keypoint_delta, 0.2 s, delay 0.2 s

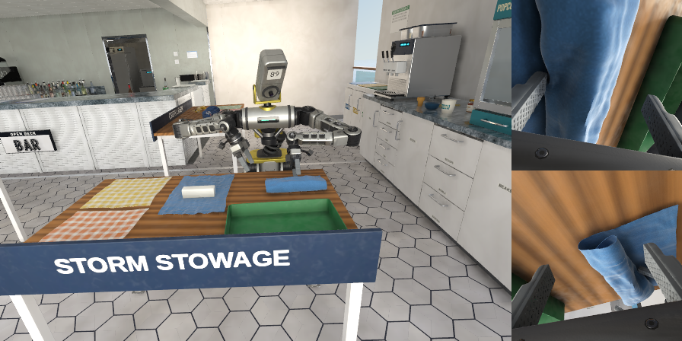R -55 444 1172, 42 91 -7, 18 0 98, 90. L 167 518 1176, 1 69 -72, 1 -72 -69, 96. Base. Camera 1377, -2 38 93, 100 6 0

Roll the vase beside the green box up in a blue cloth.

R500500500 L500481467499565529499518578 B500500500
